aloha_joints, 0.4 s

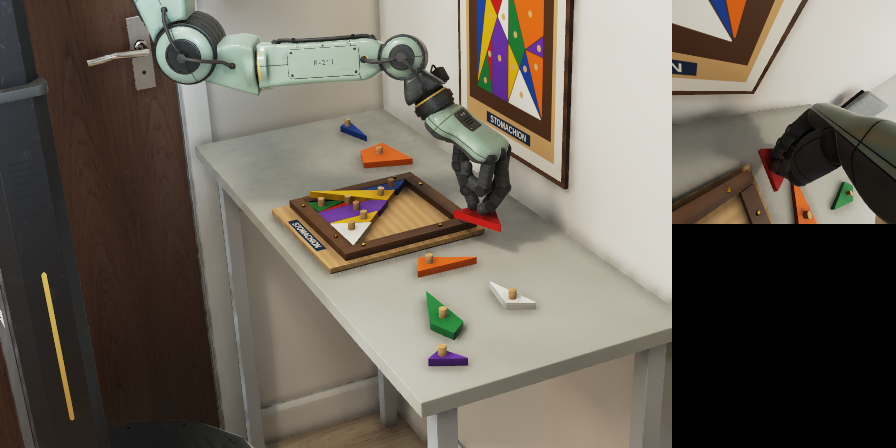R joints 36 13 80 -17 -60 29, 536 -376 79, -1 0 -100, 49 -87 0, 1, tips 20 44 148, 31 63 150, 8 65 150, -14 50 70. Torso joints 802. Base. Camera -394 -1739 834, 40 81 -43, 88 -47 -6
[0.630, 0.229, 1.392, -0.301, -1.047, 0.502, 0.01, 0.020, 0.044, 0.148, 0.031, 0.063, 0.150, 0.008, 0.065, 0.150, -0.014, 0.050, 0.070, 0.802, 0.000, 0.000, 0.000]

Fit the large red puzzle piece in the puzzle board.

[0.710, 0.169, 1.473, 0.082, -1.010, -0.136, 0.00, 0.019, 0.051, 0.146, 0.031, 0.061, 0.149, 0.008, 0.061, 0.148, -0.014, 0.051, 0.068, 0.802, 0.000, 0.000, 0.000]
